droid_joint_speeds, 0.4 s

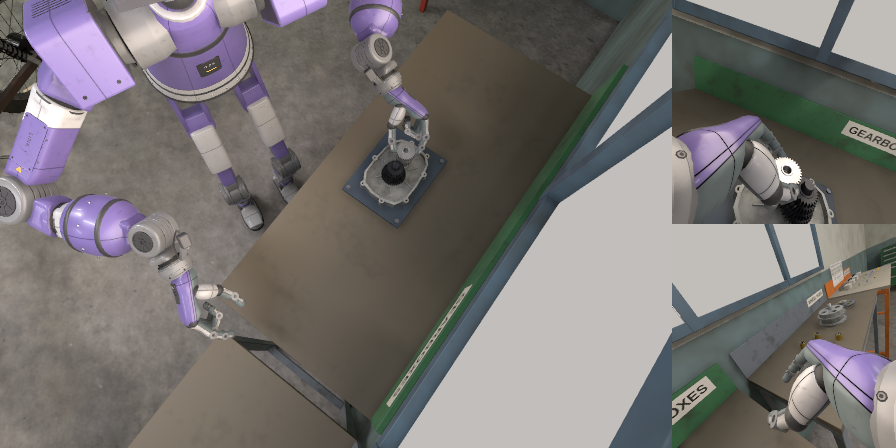R joints 47 58 -39 123 11 -58 126, 551 -201 161, 58 58 -57, 71 -71 0, 30, tips 15 16 124, 15 77 126, 7 44 74, -10 40 66. L joints -28 60 16 140 -4 -47 133, 394 307 109, 63 -47 -62, -59 -80 0, 24, tips 15 -20 124, 15 -73 125, 6 -45 63, -10 -43 55. Torso joints 469. Base. Camera 711 -52 1081, -24 13 -96, 49 87 -1

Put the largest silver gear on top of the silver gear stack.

[-0.01, 0.00, 0.00, -0.01, 0.00, 0.01, 0.00, 0.70, 0.000, 0.000, 0.000, 0.000, 0.000, 0.000, 0.000, 0.000, 0.000, 0.000, 0.000, 0.000, 0.11, -0.08, -0.23, -0.13, -0.18, 0.09, 0.04, 0.92, 0.001, 0.010, 0.002, -0.001, -0.008, 0.003, 0.000, 0.000, 0.000, 0.000, 0.000, 0.000, 0.001, 0.000, 0.000, 0.000]
